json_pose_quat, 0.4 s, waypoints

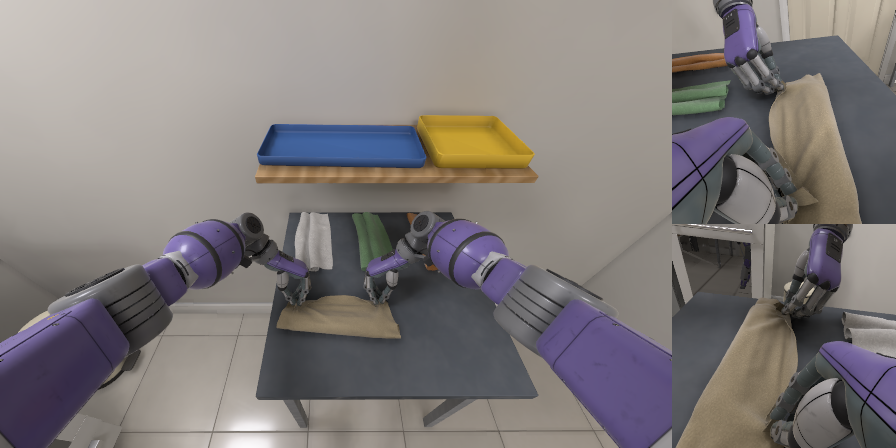R 469 -114 25, -43 -1 -90, 23 97 -12, 0, tips 15 44 123, 21 56 125, 5 54 124, -13 51 122. L 465 106 25, -44 0 -90, -24 96 11, 0, tips 16 -44 122, 21 -57 125, 4 -53 124, -13 -51 122. Base. Head 0 45. Camera 131 0 632, 71 0 -70, 0 -100 0
{"right": {"position": [0.469, -0.114, 0.025], "rotation": [0.220, -0.125, -0.967, 0.031], "gripper": 0.000, "thumb": [0.015, 0.044, 0.123], "index": [0.021, 0.056, 0.125], "middle": [0.005, 0.054, 0.124], "ring": [-0.013, 0.051, 0.122]}, "left": {"position": [0.465, 0.106, 0.025], "rotation": [0.222, 0.130, -0.966, -0.030], "gripper": 0.000, "thumb": [0.016, -0.044, 0.122], "index": [0.021, -0.057, 0.125], "middle": [0.004, -0.053, 0.124], "ring": [-0.013, -0.051, 0.122]}, "base": [0.000, 0.000, 0.000], "head": [-0.001, 0.780]}

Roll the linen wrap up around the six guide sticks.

{"right": {"position": [0.469, -0.114, 0.024], "rotation": [0.212, -0.125, -0.969, 0.030], "gripper": 0.012, "thumb": [0.015, 0.032, 0.124], "index": [0.021, 0.061, 0.125], "middle": [0.004, 0.061, 0.125], "ring": [-0.013, 0.062, 0.122]}, "left": {"position": [0.465, 0.106, 0.024], "rotation": [0.212, 0.130, -0.968, -0.028], "gripper": 0.014, "thumb": [0.015, -0.031, 0.125], "index": [0.021, -0.062, 0.126], "middle": [0.004, -0.062, 0.125], "ring": [-0.013, -0.062, 0.122]}}
